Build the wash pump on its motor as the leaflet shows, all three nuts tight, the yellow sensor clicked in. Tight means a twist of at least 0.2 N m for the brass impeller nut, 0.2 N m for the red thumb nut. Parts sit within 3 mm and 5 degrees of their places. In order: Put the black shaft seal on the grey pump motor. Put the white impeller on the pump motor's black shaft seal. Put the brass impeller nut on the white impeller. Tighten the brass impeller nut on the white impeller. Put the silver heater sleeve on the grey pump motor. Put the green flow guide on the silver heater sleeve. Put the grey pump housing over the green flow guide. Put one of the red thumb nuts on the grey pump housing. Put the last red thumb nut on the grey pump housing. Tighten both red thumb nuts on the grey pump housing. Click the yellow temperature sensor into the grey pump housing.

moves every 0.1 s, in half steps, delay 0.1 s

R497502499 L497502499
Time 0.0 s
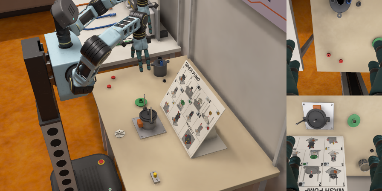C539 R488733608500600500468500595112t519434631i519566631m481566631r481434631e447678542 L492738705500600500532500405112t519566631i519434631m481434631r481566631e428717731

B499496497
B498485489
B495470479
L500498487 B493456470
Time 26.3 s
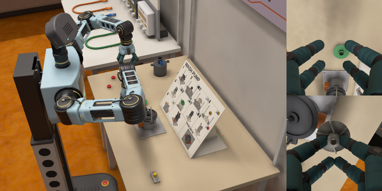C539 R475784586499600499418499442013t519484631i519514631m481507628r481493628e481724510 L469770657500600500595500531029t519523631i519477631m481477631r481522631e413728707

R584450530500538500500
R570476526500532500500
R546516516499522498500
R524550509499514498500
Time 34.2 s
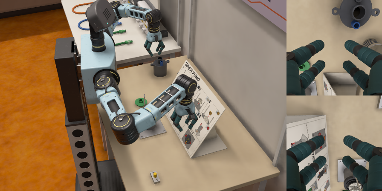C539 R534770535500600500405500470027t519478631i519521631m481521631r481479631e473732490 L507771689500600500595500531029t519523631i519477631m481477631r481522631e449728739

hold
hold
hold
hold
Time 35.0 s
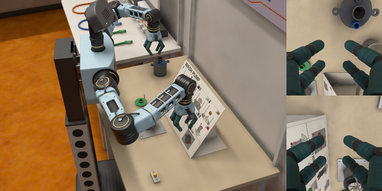C539 R533770534500600500405500470027t519478631i519521631m481521631r481479631e473732490 L506770689500600500595500531029t519523631i519477631m481477631r481522631e450728739

L511512509497490499500t500503500i500497500m500497500r500503500
L523520517495478498500
L540532531492462496500
L554542539490452495500
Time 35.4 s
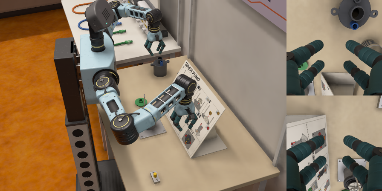C539 R534770534500600500405500470027t519478631i519521631m481521631r481479631e473732490 L508771690501600499593500536033t519525631i519476631m481475631r481524631e450729739

L561546542489444493500
L562548544490442491500
L562548544492442490500
L562548546492442490500
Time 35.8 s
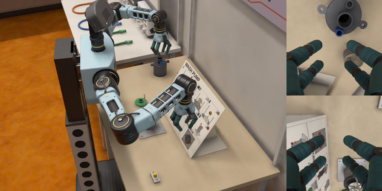C539 R534770534500600500405500470027t519478631i519521631m481521631r481479631e473732490 L518778697504600493578501562035t519526631i519475631m481474631r481525631e450731740

L564548545492440488500
L564546545494440487500
L564546544495440485500
L564546544497442486500
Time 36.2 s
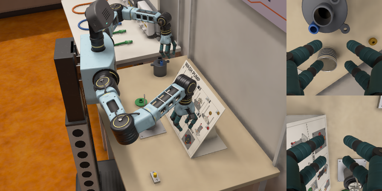C539 R534770534500600500405500470027t519478631i519521631m481521631r481479631e473732490 L529785704512599491552501585035t519526631i519475631m481474631r481525631e452733739

L564548544497442484500
L564546544497442486500e525506492
L563546542499442484500e528506490
L563544542501442485500e532504489
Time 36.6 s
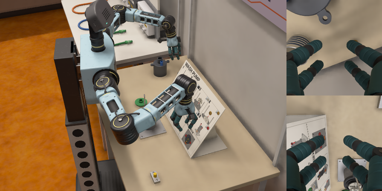C539 R534770534500600500405500470027t519478631i519521631m481521631r481479631e473732490 L540793712522597495520501598035t519526631i519475631m481474631r481525631e456735738

L563544542501442485500e537508485
L561542540501444485500
L552536535502452487500
L539528527502462489500
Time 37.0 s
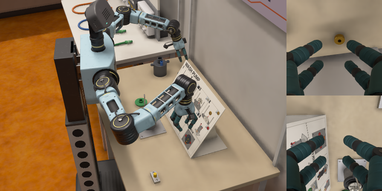C539 R534770534500600500405500470027t519478631i519521631m481521631r481479631e473732490 L552801719529596504486500599035t519526631i519475631m481474631r481525631e462736736

L522516516
hold
L503502501501496497500
hold
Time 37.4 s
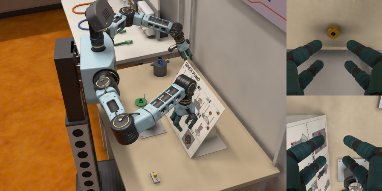C539 R534770534500600500405500470027t519478631i519521631m481521631r481479631e473732490 L557804723532594510470500595035t519526631i519475631m481474631r481525631e466737734

hold
hold
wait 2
L498498501
hold
